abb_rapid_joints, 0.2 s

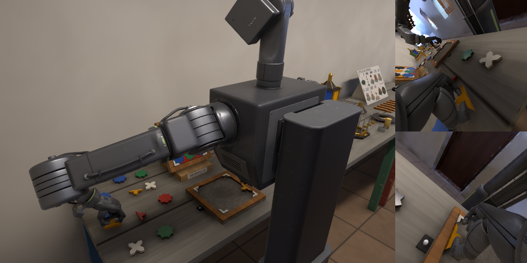R joints 74 43 -119 121 98 -69 -105, 230 -156 44, -2 -1 -100, -100 6 2, 17, tips 14 19 91, 14 60 91, 5 37 62, -8 33 55, -18 32 49. L joints 51 76 -87 91 121 -60 -109, 352 361 30, 0 0 -100, 25 97 0, 6, tips 14 -25 90, 15 -50 92, 5 -37 56, -8 -34 51, -17 -33 46. Torso joints 801. Base. Camera -377 552 695, 73 -55 -41, -60 -80 0
T_ROB_R: MoveAbsJ [74.1,43.3,-119.0,120.5,98.2,-69.1,-105.2], vmax, fine, tool0;
T_ROB_R: g_MoveTo 17.1;
T_ROB_R: Set_thumb [14.0,18.7,90.7];
T_ROB_R: Set_index [13.9,60.0,91.5];
T_ROB_R: Set_middle [5.3,36.8,62.1];
T_ROB_R: Set_ring [-8.1,33.3,54.7];
T_ROB_R: Set_little [-17.8,32.3,48.9];
T_ROB_L: MoveAbsJ [51.1,75.8,-86.9,91.4,121.5,-60.3,-109.0], vmax, fine, tool0;
T_ROB_L: g_MoveTo 5.6;
T_ROB_L: Set_thumb [14.0,-25.1,90.5];
T_ROB_L: Set_index [15.0,-50.2,91.9];
T_ROB_L: Set_middle [5.3,-36.5,56.4];
T_ROB_L: Set_ring [-8.0,-33.6,50.9];
T_ROB_L: Set_little [-17.1,-32.6,46.4];
Set_torso [801.0];
Set_base [0.0,0.0,0.0];

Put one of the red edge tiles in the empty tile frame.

T_ROB_R: MoveAbsJ [75.6,55.0,-120.5,121.9,101.2,-66.3,-106.0], vmax, fine, tool0;
T_ROB_R: g_MoveTo 17.2;
T_ROB_R: Set_thumb [14.1,18.7,90.8];
T_ROB_R: Set_index [13.7,60.4,91.1];
T_ROB_R: Set_middle [5.3,36.1,62.5];
T_ROB_R: Set_ring [-8.1,33.3,55.3];
T_ROB_R: Set_little [-17.5,32.3,49.3];
T_ROB_L: MoveAbsJ [53.9,73.7,-86.9,99.9,114.9,-63.5,-104.1], vmax, fine, tool0;
T_ROB_L: g_MoveTo 0.0;
T_ROB_L: Set_thumb [14.4,-31.8,88.1];
T_ROB_L: Set_index [16.1,-43.5,88.2];
T_ROB_L: Set_middle [5.3,-36.5,54.9];
T_ROB_L: Set_ring [-8.0,-33.6,49.0];
T_ROB_L: Set_little [-17.1,-32.6,44.4];
Set_base [-0.2,-0.1,0.0];
